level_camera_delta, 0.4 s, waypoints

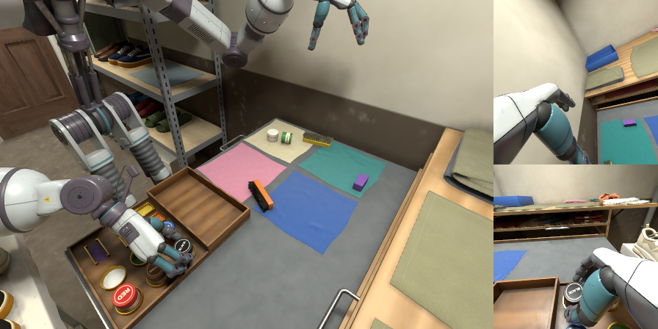R -182 559 336, 48 84 27, 50 0 -87, 54, tips 21 20 153, 30 95 155, 5 94 155. L 273 187 812, 17 98 -5, -94 18 29, 119, tips 21 14 152, 30 -130 154, 6 -130 154. Base. Camera 606, -1 64 77, 100 2 0

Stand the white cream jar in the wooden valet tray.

R500492500500500500499t500501500i500500500m500501500 B500500500
